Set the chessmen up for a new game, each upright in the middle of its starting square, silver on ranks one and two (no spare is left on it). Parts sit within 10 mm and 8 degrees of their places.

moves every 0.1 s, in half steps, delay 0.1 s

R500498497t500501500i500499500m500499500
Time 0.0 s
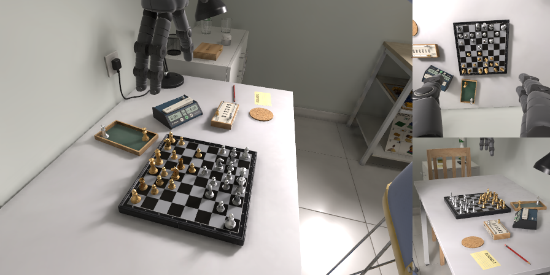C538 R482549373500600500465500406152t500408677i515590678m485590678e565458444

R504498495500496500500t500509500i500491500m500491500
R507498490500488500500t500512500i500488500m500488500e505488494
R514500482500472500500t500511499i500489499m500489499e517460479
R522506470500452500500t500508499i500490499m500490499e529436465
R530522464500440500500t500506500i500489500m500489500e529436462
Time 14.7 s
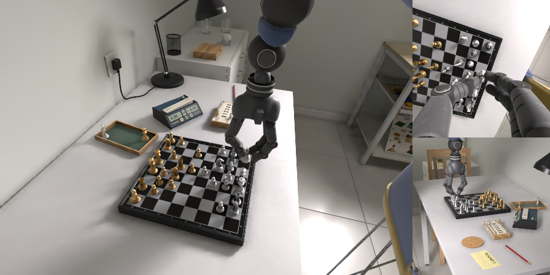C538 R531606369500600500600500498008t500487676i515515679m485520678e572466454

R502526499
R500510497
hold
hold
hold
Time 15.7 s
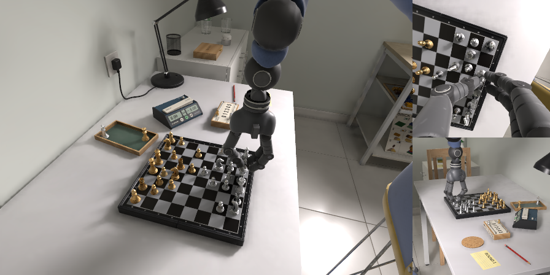C538 R531615370500600500600500498008t500487676i515515679m485520678e566473454

R502508499
hold
R500498497
hold
hold
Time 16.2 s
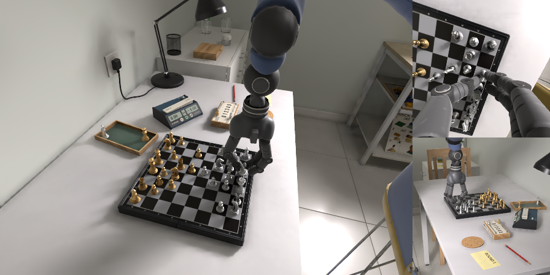C538 R531618370500600500600500498008t500487676i515515679m485520678e564475455

Rt500498499i500502499
hold
hold
Rt500497500i500503500
Rt500496500i500503500
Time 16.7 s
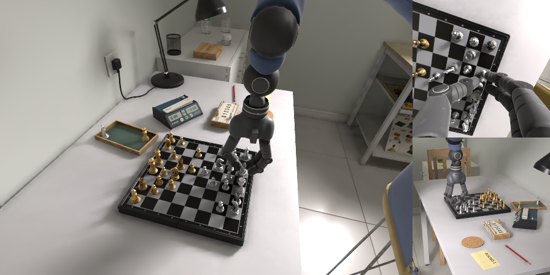C538 R531618370500600500600500498011t500485675i515517678m485520678e564475455

Rt500496501i500503501
Rt500495501
hold
hold
R500482497
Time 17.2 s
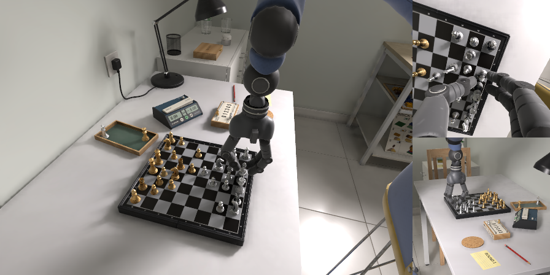C538 R531618370500600500600500498019t500479676i515520679m485520678e564475455

R501464494e520476500
R498450481500504500500e514464489
R492446463500510500500e500462477
R481460439500516500500e468470459
R476480420500522500500e441482442
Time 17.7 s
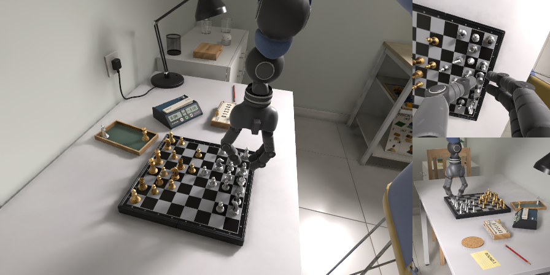C538 R530608364499600500600501493019t500478676i515520679m485520678e566467451

R476492410500524500500e430490435
R478496416499524498500e437496438
R485498438499518498500
R491498462498510501500
R497500482
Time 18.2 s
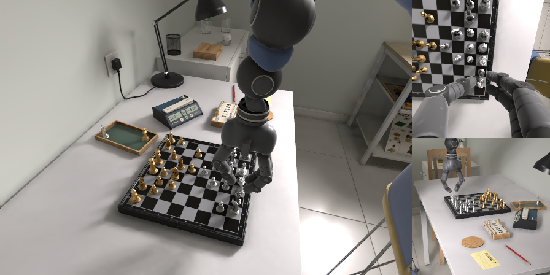C538 R524607344501600500596500474019t500478676i515520679m485520678e549463434

R501500494500502500500
hold
hold
R500510497500502500500
R502522496
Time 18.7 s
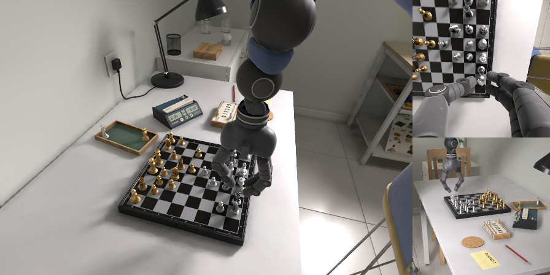C538 R524607343500600500596500472019t500478676i515520679m485520678e547464432

R502534496500502500500
R502538499
R502536499
R502528499e487520500
R500516497e494512502
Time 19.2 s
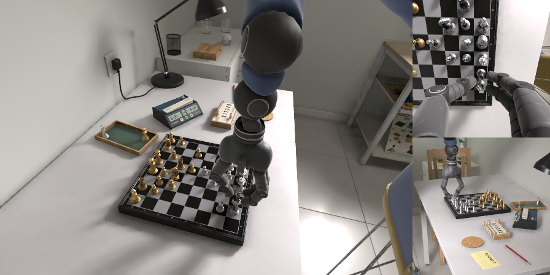C538 R524617343501600500596499471019t500478676i515520679m485520678e542471432

R502508496e498512507
Re500508507
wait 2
Rt500502501i500498500
hold
Rt500502500
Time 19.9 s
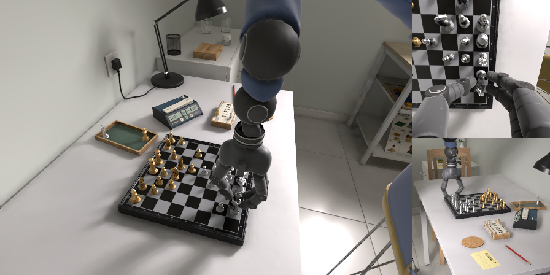C538 R524619343500600500596500471019t500478677i515520679m485520678e540473431

Rt500504499i500498500
Ri500498500
Rt500503500i500498500
Ri500497500
hold
Ri500497500
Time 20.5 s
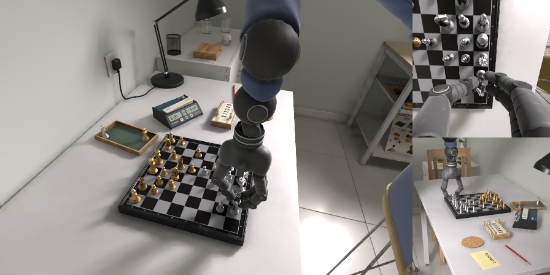C538 R524619343500600500596500471012t500483677i515516679m485520678e541473431

hold
Ri500496499
Rt500501499i500495498
R502496499t500502499
R502482499t500503499
R500462497
R499446496t500504499
